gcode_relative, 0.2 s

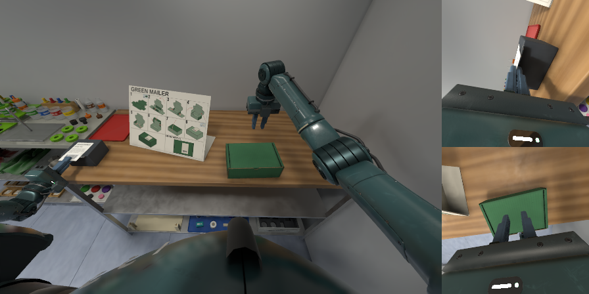R 622 -89 195, 10 1 -100, 14 -99 0, 25. L 455 687 79, 100 8 0, -1 1 -100, 0. Base. Head 6 44. Camera 111 9 555, 72 8 -69, 10 -99 0

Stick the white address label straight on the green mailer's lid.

T2 G91 G1 X-3.5 Y0.1 Z1.5 A0.0 B0.0 C0.0 S0.5
